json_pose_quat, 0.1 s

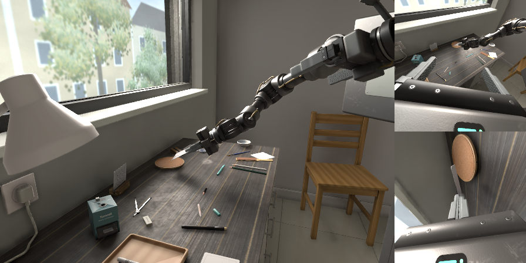R 521 -564 103, 78 -38 -50, -45 23 -87, 0. L 378 -23 440, 22 -88 -41, -97 -18 -15, 110. Camera 770 412 461, -27 -93 -26, -96 28 -1
{"right": {"position": [0.521, -0.564, 0.103], "rotation": [0.268, -0.458, 0.735, -0.422], "gripper": 0.000}, "left": {"position": [0.378, -0.023, 0.440], "rotation": [0.296, 0.617, -0.570, 0.455], "gripper": 0.110}}

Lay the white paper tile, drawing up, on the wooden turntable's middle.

{"right": {"position": [0.552, -0.607, 0.097], "rotation": [0.249, -0.436, 0.752, -0.428]}}
